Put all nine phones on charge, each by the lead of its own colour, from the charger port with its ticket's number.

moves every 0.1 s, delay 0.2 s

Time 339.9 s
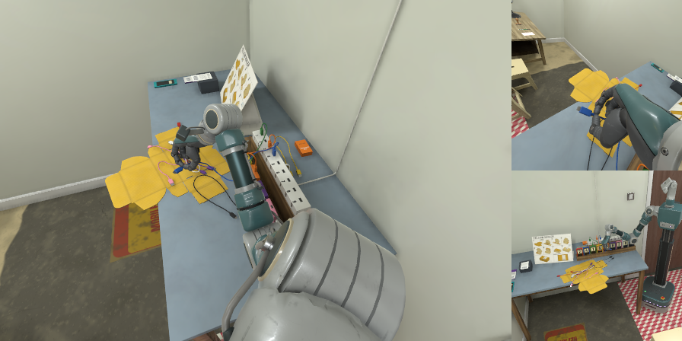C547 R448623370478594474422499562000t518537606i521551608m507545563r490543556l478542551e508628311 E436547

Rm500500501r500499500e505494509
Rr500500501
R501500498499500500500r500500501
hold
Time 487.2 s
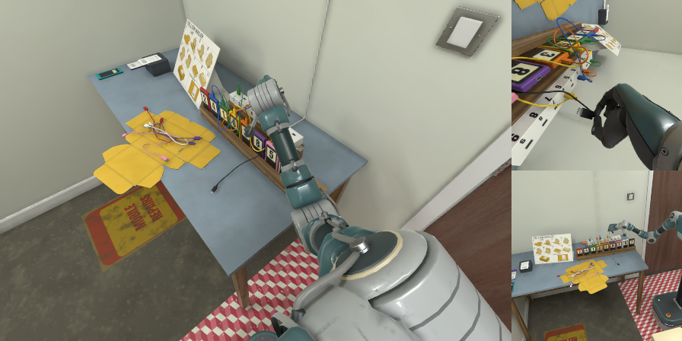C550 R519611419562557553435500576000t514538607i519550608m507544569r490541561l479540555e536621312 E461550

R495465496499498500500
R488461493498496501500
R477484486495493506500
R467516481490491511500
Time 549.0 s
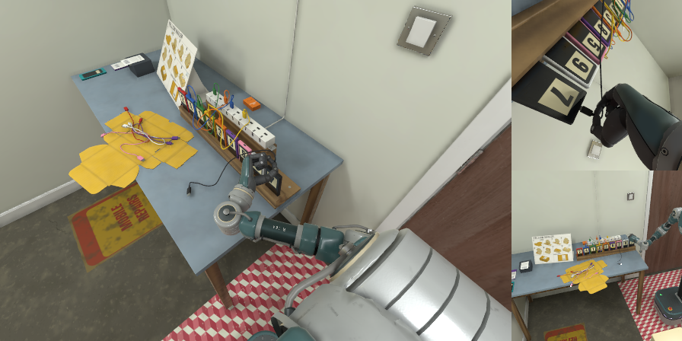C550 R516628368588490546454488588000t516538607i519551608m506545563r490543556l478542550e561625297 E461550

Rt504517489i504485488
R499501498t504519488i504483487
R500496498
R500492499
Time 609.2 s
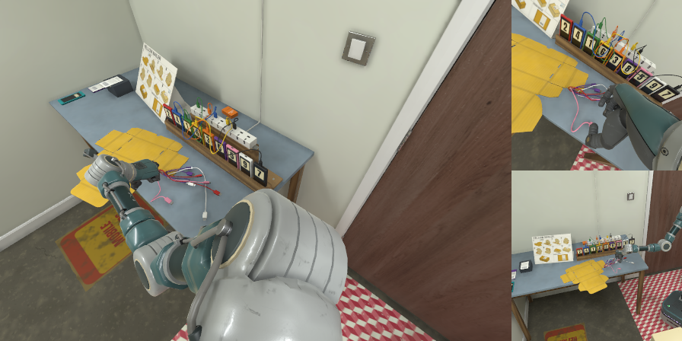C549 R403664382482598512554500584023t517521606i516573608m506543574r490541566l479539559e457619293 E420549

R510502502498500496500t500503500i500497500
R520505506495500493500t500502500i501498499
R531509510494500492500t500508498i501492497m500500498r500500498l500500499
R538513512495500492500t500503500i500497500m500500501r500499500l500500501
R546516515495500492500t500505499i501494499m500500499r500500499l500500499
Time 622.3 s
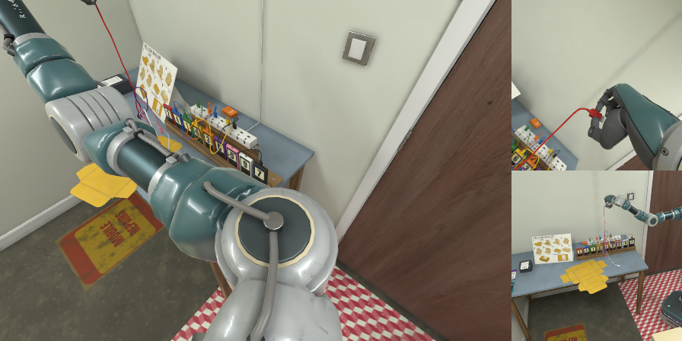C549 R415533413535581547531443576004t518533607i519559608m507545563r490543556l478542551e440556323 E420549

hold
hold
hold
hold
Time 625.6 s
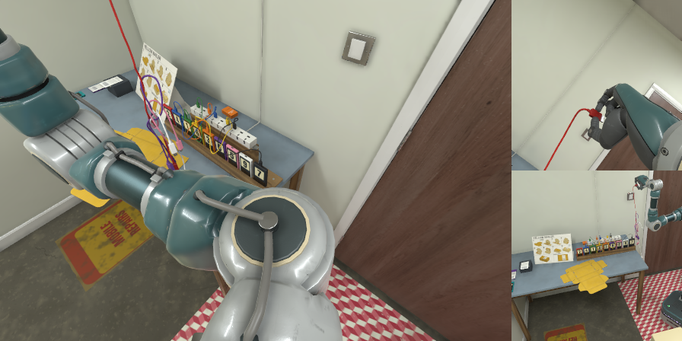C549 R449496365537567564530426560004t518532607i519559608m507545563r490543556l478542551e435561315 E420549

R502499498
hold
hold
hold
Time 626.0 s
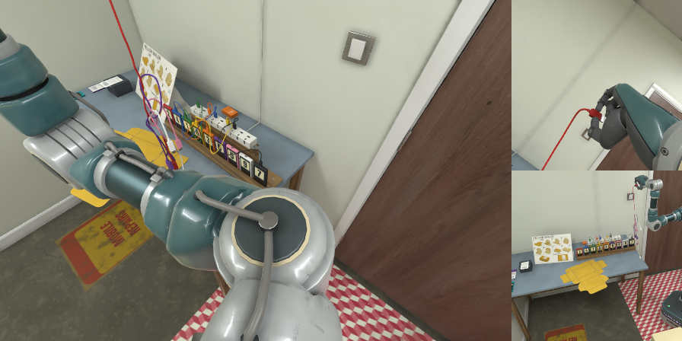C549 R449496365537567564530426560004t518532607i519559608m507545563r490543556l478542551e435561315 E420549

hold
hold
hold
hold
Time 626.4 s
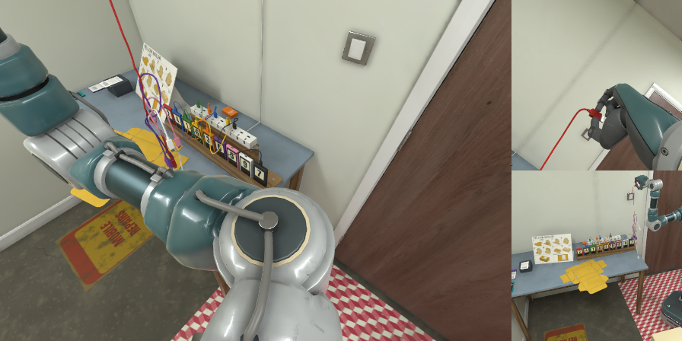C549 R449496366537567564530426560004t518532607i519559608m507545563r490543556l478542551e435561315 E420549

hold
hold
hold
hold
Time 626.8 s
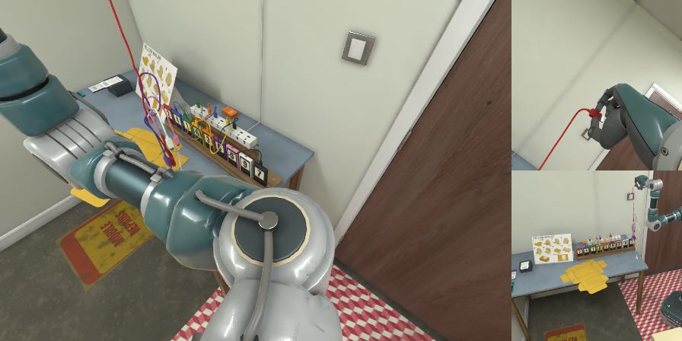C549 R449496366537567564530426560004t518532607i519559608m507545563r490543556l478542551e435561315 E420549

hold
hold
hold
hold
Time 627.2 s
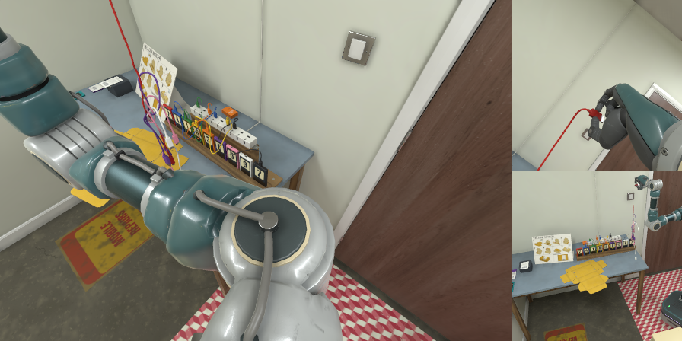C549 R449496366537567564530426560004t518532607i519559608m507545563r490543556l478542551e435561315 E420549

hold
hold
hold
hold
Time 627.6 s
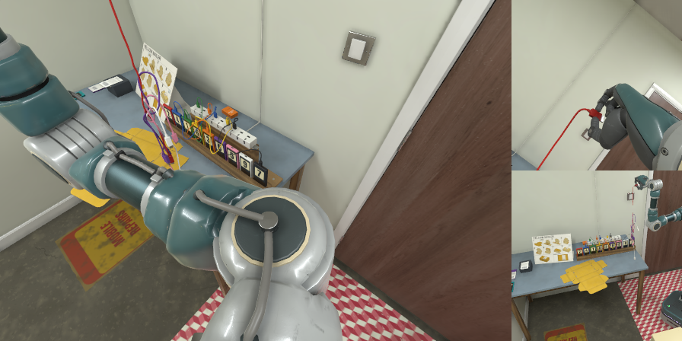C549 R449496366537567564530426560004t518532607i519559608m507545563r490543556l478542551e435561315 E420549

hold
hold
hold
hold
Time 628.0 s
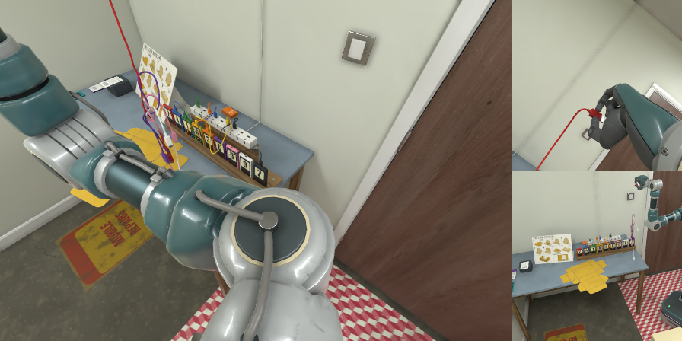C549 R449496366537567564530426560004t518532607i519559608m507545563r490543556l478542551e435561315 E420549

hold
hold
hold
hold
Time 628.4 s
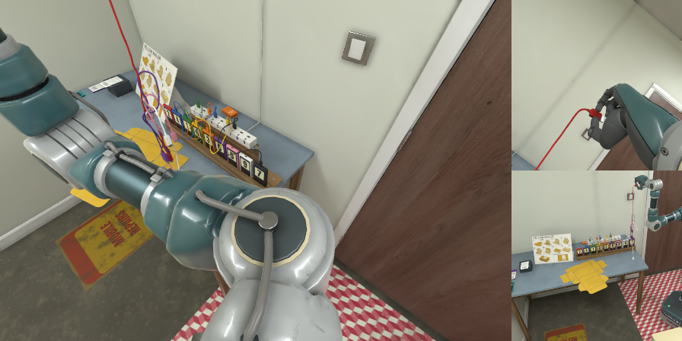C549 R449496366537567564530426560004t518532607i519559608m507545563r490543556l478542551e435561315 E420549

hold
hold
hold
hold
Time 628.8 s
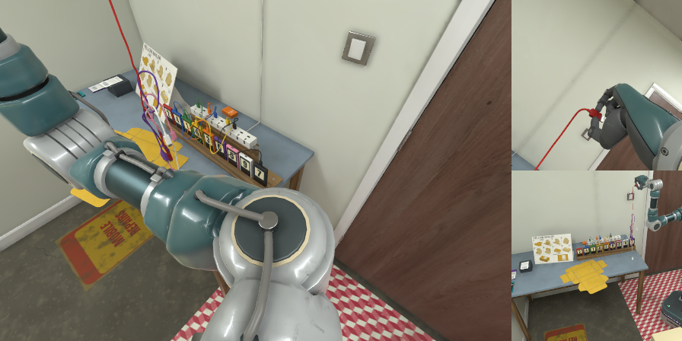C549 R449496366537567564530426560004t518532607i519559608m507545563r490543556l478542551e435561315 E420549

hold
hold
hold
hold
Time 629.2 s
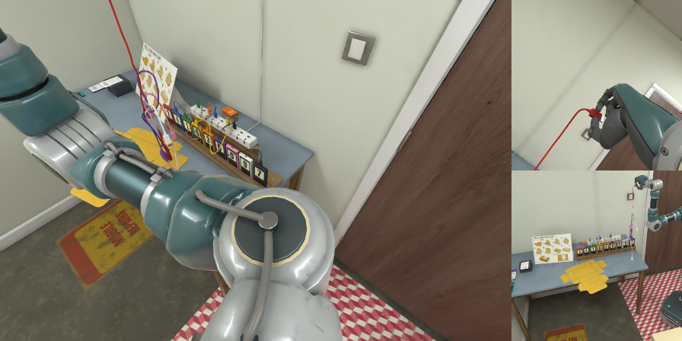C549 R449496366537567564530426560004t518532607i519559608m507545563r490543556l478542551e435561315 E420549

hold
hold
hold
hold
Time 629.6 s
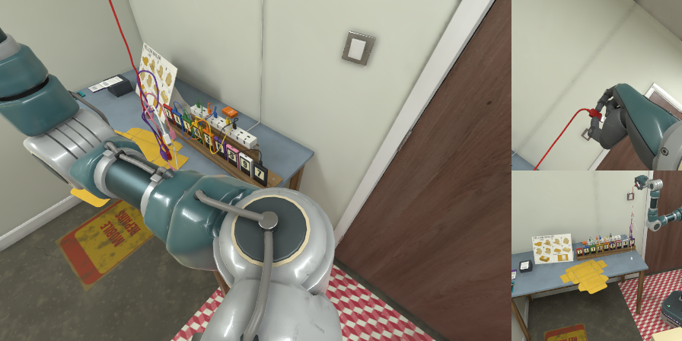C549 R449496366537567564530426560004t518532607i519559608m507545563r490543556l478542551e435561315 E420549

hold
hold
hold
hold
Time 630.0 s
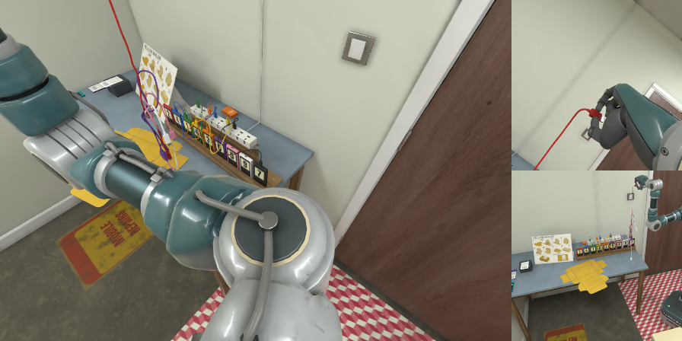C549 R449496366537567564530426560004t518532607i519559608m507545563r490543556l478542551e435561315 E420549

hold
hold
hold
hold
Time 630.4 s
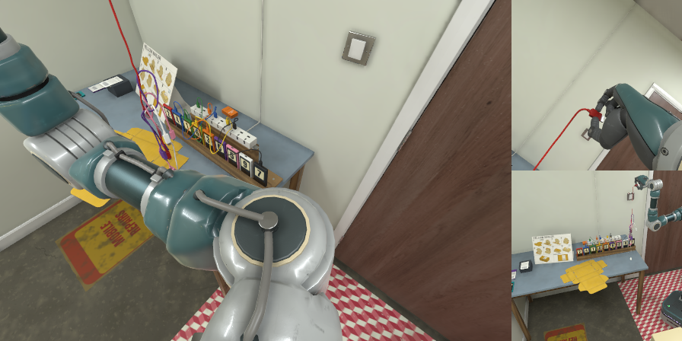C549 R449496366537567564530426560004t518532607i519559608m507545563r490543556l478542551e435561315 E420549

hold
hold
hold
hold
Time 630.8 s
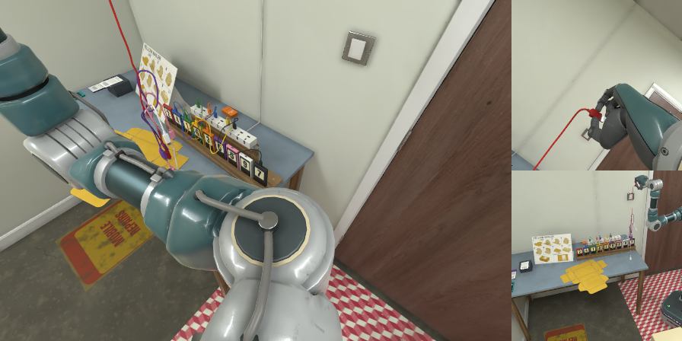C549 R449496366537567564530426560004t518532607i519559608m507545563r490543556l478542551e435561315 E420549

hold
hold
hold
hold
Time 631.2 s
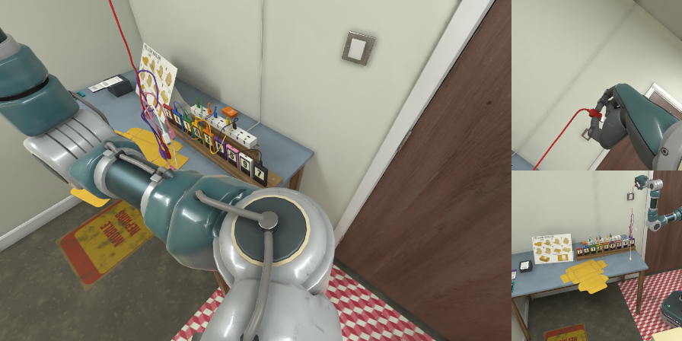C549 R449496366537567564530426560004t518532607i519559608m507545563r490543556l478542551e435561315 E420549

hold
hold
R502509492
R502519485499500501500
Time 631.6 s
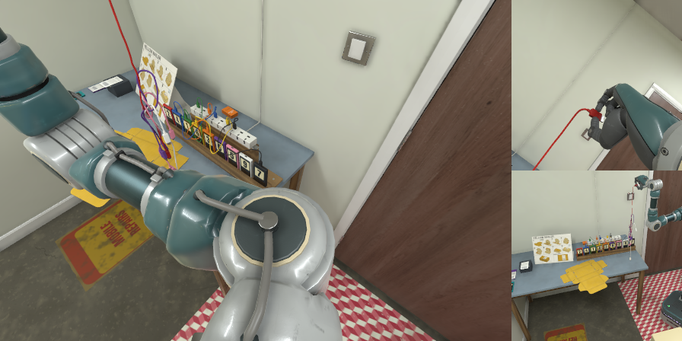C549 R449496366537567564530426560004t518532607i519559608m507545563r490543556l478542551e435561315 E420549

R502530479e495529482
R504537476498500501500e494535475
R510547477496500501500t504519490i504481486e495542467
R519553483494501502500
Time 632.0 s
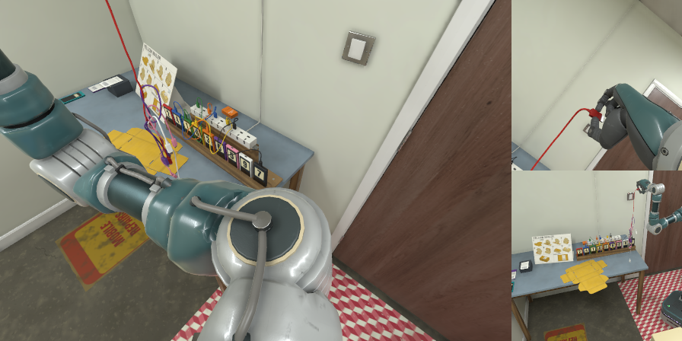C549 R450507358536569563530427562004t518532607i519559608m507545563r490543556l478542551e433572308 E420549

R529555495492501502500
R535553507491501502500
R536550516491500502500
R533548521491500502500
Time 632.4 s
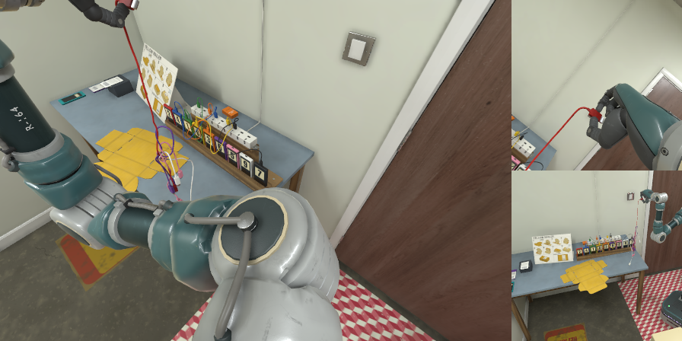C549 R460530357534576556532435568004t521532607i518558608m507545563r490543556l478542551e437590302 E420549

R526548526491499502500
R519549530491497502500
R512549535491496501500e521525502
R506548538491495501500e520522502
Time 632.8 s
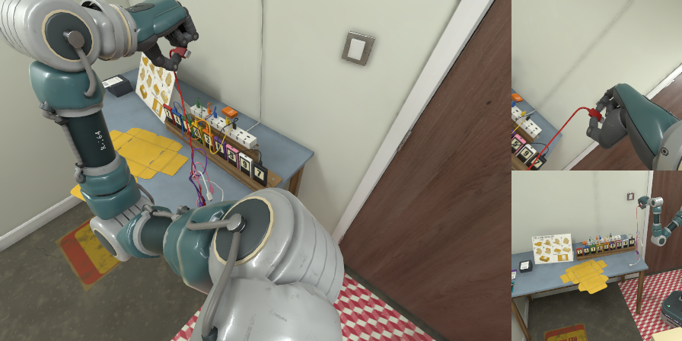C549 R470551367531583546532445577004t521532607i518558608m507545563r490543556l478542551e445602302 E420549

R499549539492495502500t500520489i504482487e523522505
R493550537492494502500e521520502
R486551532492493502500e515516497
R480551528492493502500e512514495
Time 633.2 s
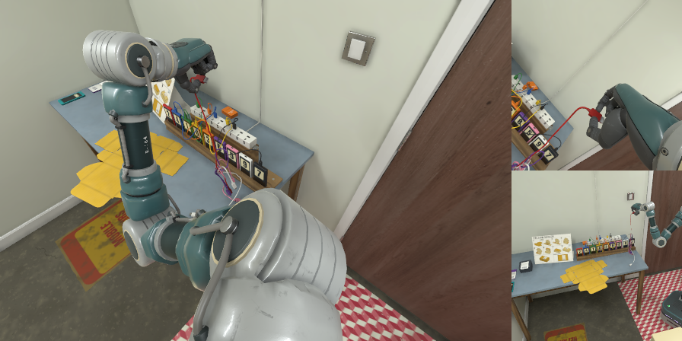C549 R470572383527589537527456585004t520532607i519558608m507545563r490543556l478542551e454611303 E420549

R474552523492493503500e519516499
R470552520493492503500e518514499
R469553517493492503500e511510495
R468553515493492502500e509508496
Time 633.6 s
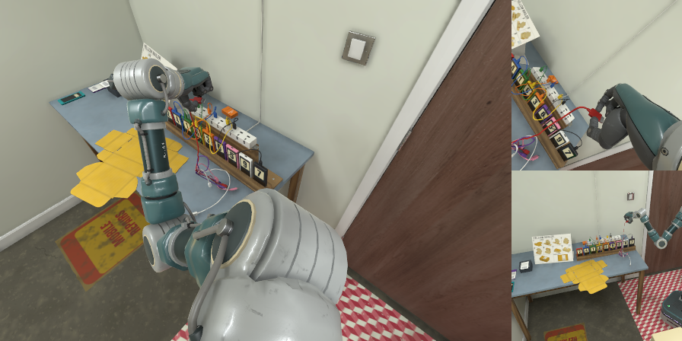C549 R460594394521593529520467592004t520532607i519558608m507545563r490543556l478542551e460618302 E420549

R468554513493492502500e510507499
R470554513493492502500
R472555511493491502500
R472555509494491501500
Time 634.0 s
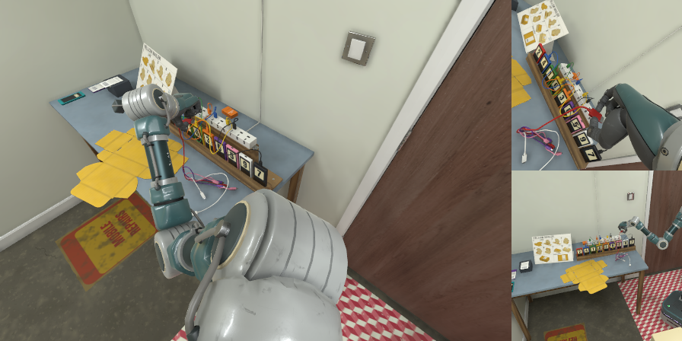C549 R447617400517596521510478597004t520532607i519558608m507545563r490543556l478542551e464621301 E420549

R472556506494491501500
R473557504493491501500
R474558501493491501500
R475558497493491500500
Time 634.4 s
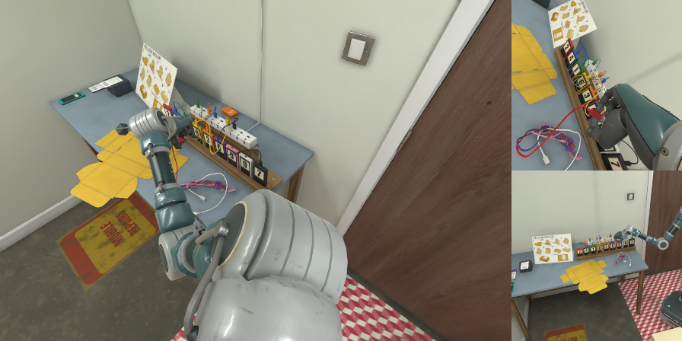C549 R436641403514598513498488599004t520532607i519558608m507545563r490543556l478542551e465622301 E420549

R476557492494491500500
R475556488495490500500
R476555483496490500500
R477554480497491500500
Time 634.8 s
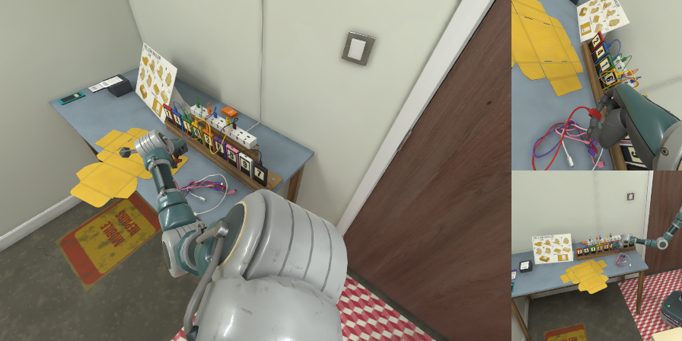C549 R425666400514599505485497599004t520532607i519558608m507545563r490543556l478542551e466622302 E420549

R479549477499492500500
R481543477500493500500
R484536479500493501500
R487530483500494501500t499518490i503483488
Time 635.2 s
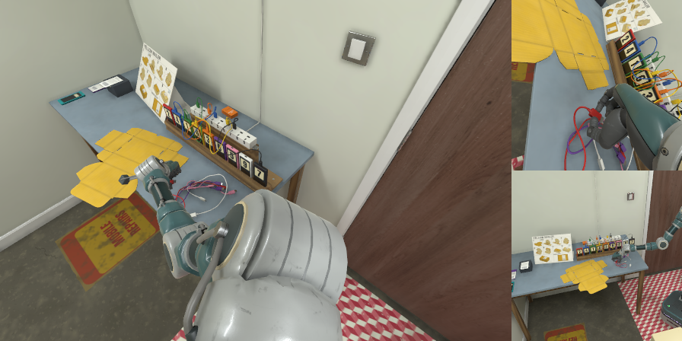C549 R416687392514599504473500596004t520532607i519558608m507545563r490543556l478542551e467622301 E420549

R490523487500496501500t499516491i503485489m500500499
R492517490500497500500t498512494i502488492l500501499
R496509493t499509496i501490494
Rt500510494i501490495
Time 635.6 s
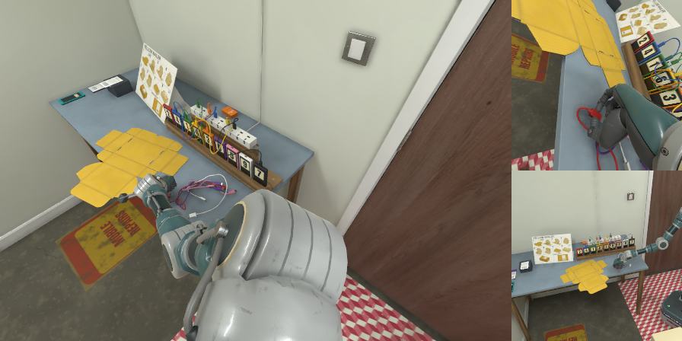C549 R411698386513599504467500594004t519532607i519558608m507545562r490543556l478542551e466622302 E420549

hold
Rl500499500
hold
hold
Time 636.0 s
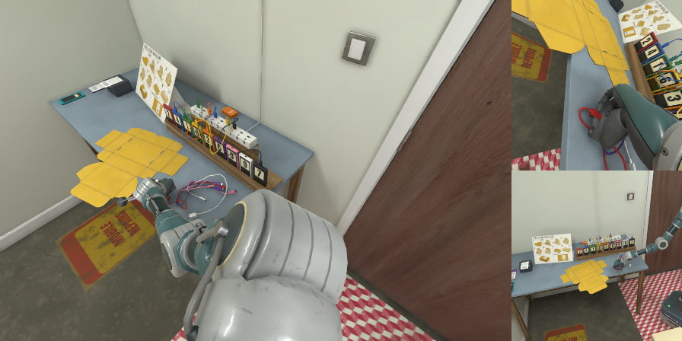C549 R411699386513599505466500594004t518532607i518559608m507545562r490543556l478542550e466621302 E420549

R501498500
hold
R501498500
hold
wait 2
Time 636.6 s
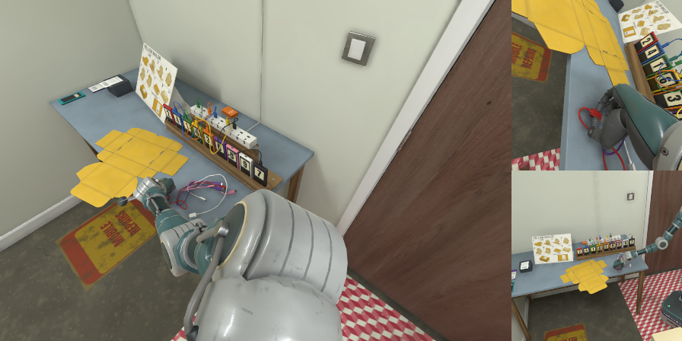C549 R411699386513599504466500594004t518532607i518559609m507545562r490543556l478542550e466621302 E420549

hold
hold
hold
hold
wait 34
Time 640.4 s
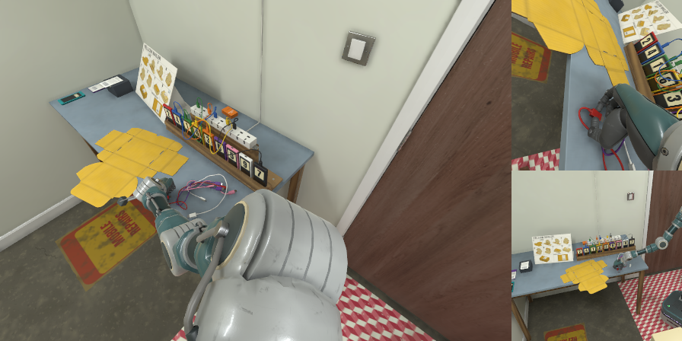C549 R411699386513599504466500594004t518532607i518559609m507545562r490543556l478542550e466621302 E420549

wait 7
R501496503501494500500
R502494508501487500500
R502494513500480500500
R502496515500477500500
R503498516500477501500t500511495i502489494
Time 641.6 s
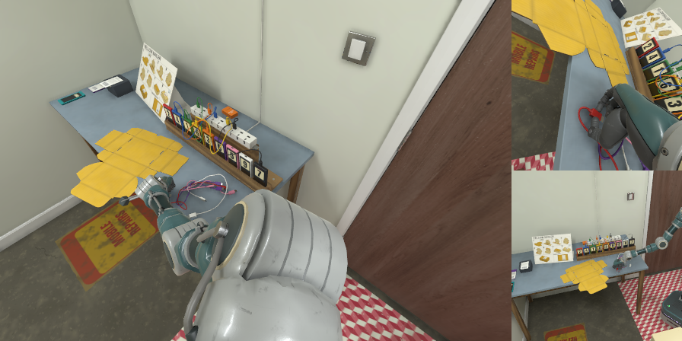C549 R411697389513599507455500589004t518532607i518559609m507545562r490543556l478542550e468621305 E420549

R502502513500479501500t501513493i503487492
R502502510500483500500t501515492i503485491
R501502507500488500500t501514493i502486492
R501501503500493500500t501512494i500488493
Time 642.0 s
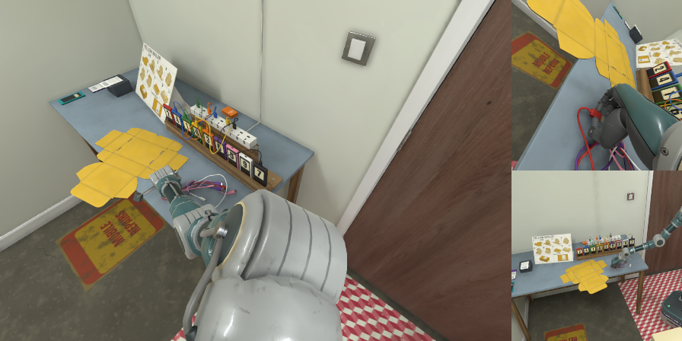C549 R411698395510599510430500571004t518533607i521559609m507545562r490543556l478542550e471618314 E420549

Rt501510495i500490494
hold
Rt502510495
R502498498
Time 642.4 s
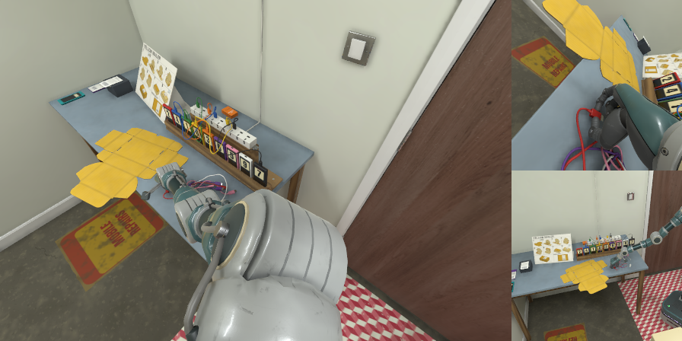C549 R411699397510599511424500564004t517533607i520559609m507545562r490543556l478542550e471615317 E420549

hold
hold
Rt501509496i502490495
Rt500505498i501495498
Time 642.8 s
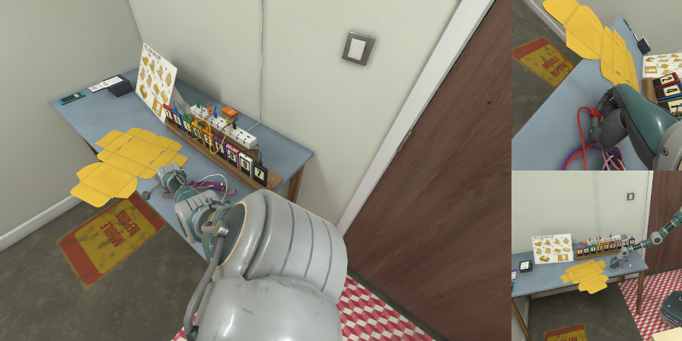C549 R411699397509599510424500565004t518533607i518559609m507545562r490543556l478542550e471616317 E420549

Rt499500500i500500501
Rt500499500i500501500
Rt500498500i499502500
Rt501497500i500502499
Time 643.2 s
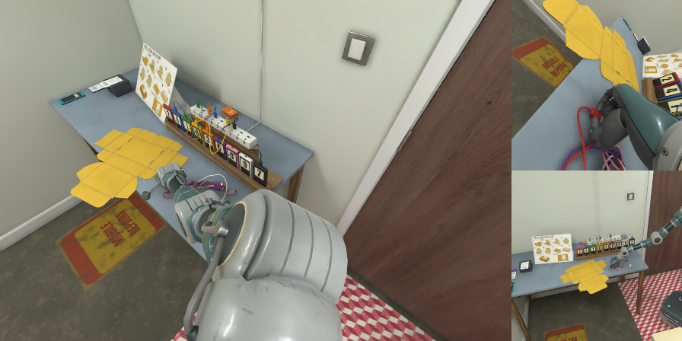C549 R411699397509599510424500565005t518532607i518560610m507545562r490543556l478542550e471616317 E420549

Rt500496500i500503499
Rt499492501i499509499m500499505r500499502l500500503
Rt498490501i498512499m500499506r500498506l501499503
Rt499493500i499509499m500501507r500498504l501498506
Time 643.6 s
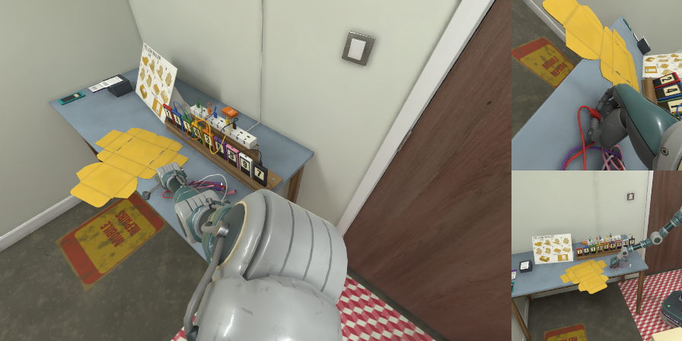C549 R411699397509599510424500565011t518528607i518563609m507545562r490543556l478542550e471616317 E420549

Rt499498498m500500506r500497504l501499503
Rm500500505r500498504l501498503
Rm500499504l501499503
R501492498
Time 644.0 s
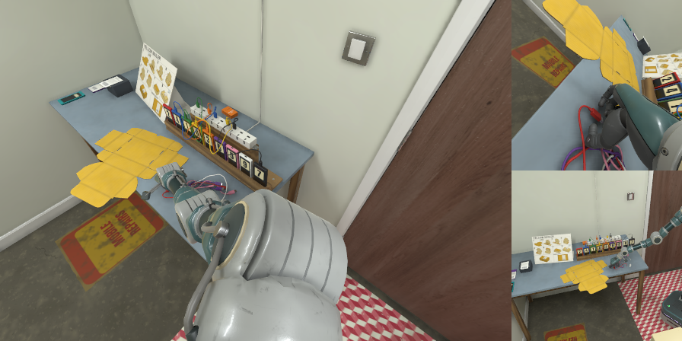C549 R411699397509599510424500565024t517520607i517574608m507544571r490540561l478540556e471616317 E420549

R501483497r500501501
R501472494r500501501l500500501
R502464490r500501501
R502461487r500501501
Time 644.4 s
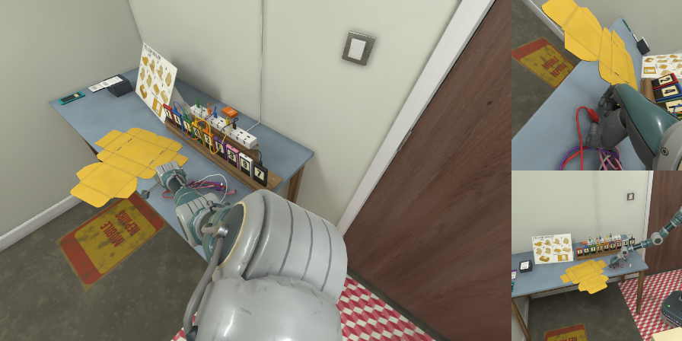C549 R411694396509599511424500565023t516521606i517574608m507543574r490539565l479539559e474620313 E420549

R502463486e503511483
R502468487e500507486
R502474489
R501482493
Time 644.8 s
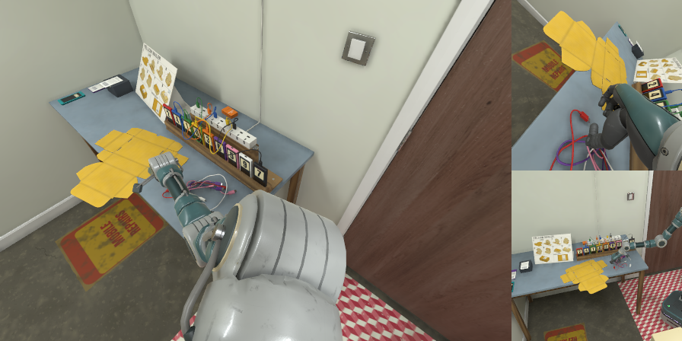C549 R411679392509599511424500565023t516521606i517574608m507543574r490540566l479539559e476625305 E420549

R501491496
hold
hold
R502500499500501501500
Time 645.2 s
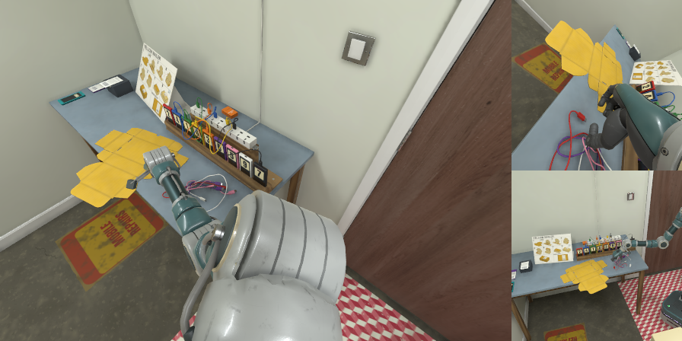C549 R412673390509599511424500565023t516521606i517574608m507543574r490540566l479539559e476626304 E420549

R511501495500506501500t501506500i501494500
R522503490499511501500t501510500i501489500
R536505485497516503500t500504500i500496499m500500499
R546507482495519506500t500498500i500499500m499500500
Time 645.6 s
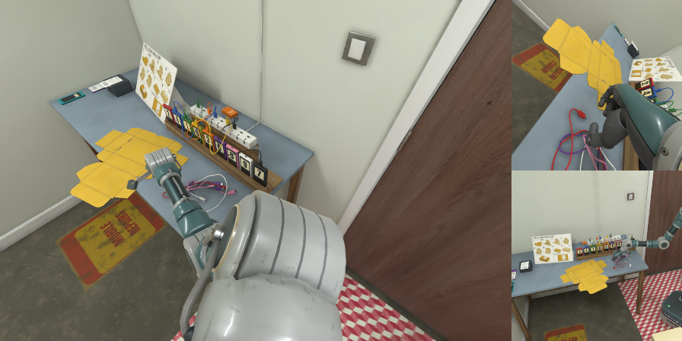C549 R416674388509599509429500571015t517526606i517568608m507543574r490540566l479539559e478628300 E420549

R554509480493520510500t500499500i500497500
R558510479491519515500m500500501
R557510479490516519500t500503500e528512469
R553511481489513521500t500504500e528509474
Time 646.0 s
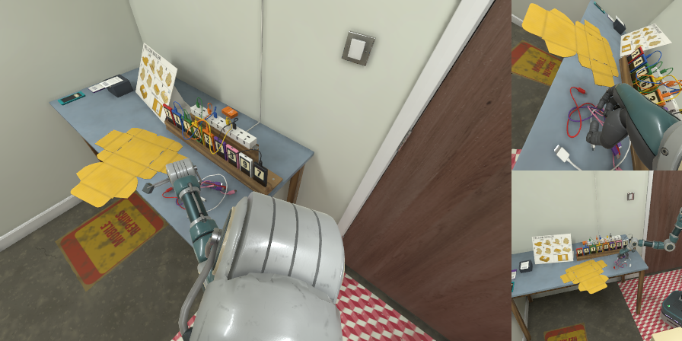C549 R436678380496600498451499587012t517526606i518564608m506543574r490540566l479539559e489635287 E420549

R541515484490509522500t500507498i501493497m500500499r500500499l500501499
R528520487492507520500t500501500i500500501m500501500r500500501l500500501
R513523490495504514500t500502499i500497499m500500499r499500500l501500500
R502524492497502507500t500499501i499503501m500500501r500500501l500500501
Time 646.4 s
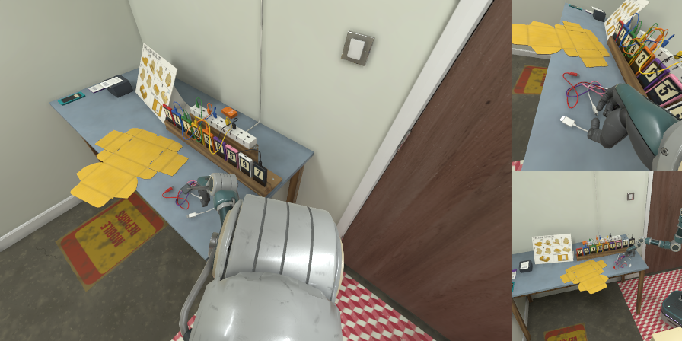C549 R452684374465593487465500594005t517532605i518560606m506543574r490540565l479539559e499638278 E420549

R498515496499501503500
hold
R500500499
hold
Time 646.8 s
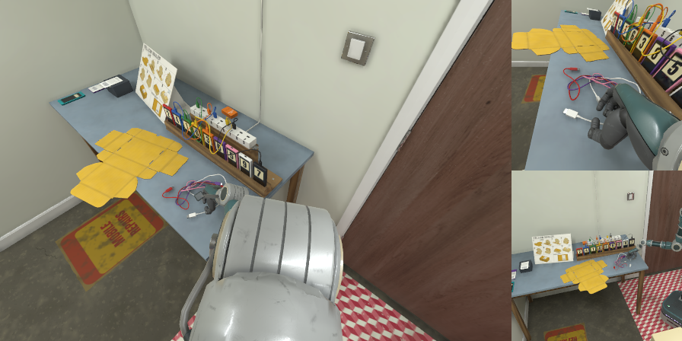C549 R452691372459590485467500594007t517531606i518563607m506543575r490540566l478539560e501638277 E420549

R499500498
R492504495
R485510492500500499500e496500499
R482517490500501499500e499500500
R484519491e498500501
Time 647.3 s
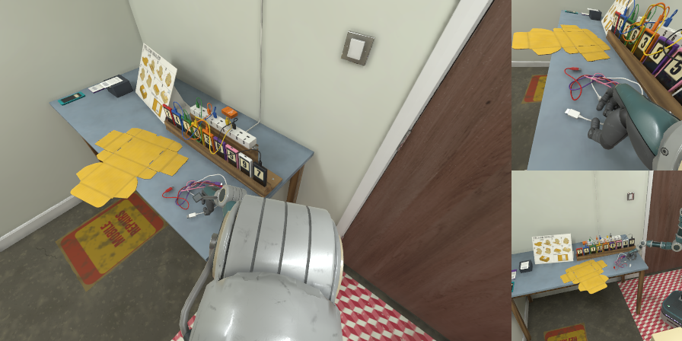C549 R449693370459590485466500594007t517531606i518563607m506543575r490540566l478539560e499638276 E420549

R490519494e497499502
R496515497e498500504
R500508499e500500504
R501504499t500502501i500498501e500500502
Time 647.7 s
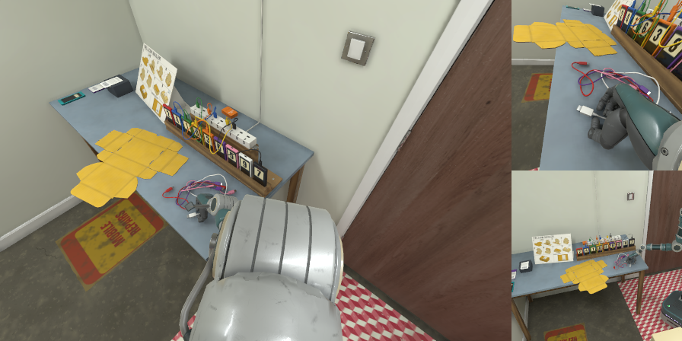C549 R445700368459590486467500594007t518531606i518562607m506543575r490540566l478539560e499638276 E420549

Rt499504501i500496501e500500502
hold
Rt499504500i500495500
Ri500495500
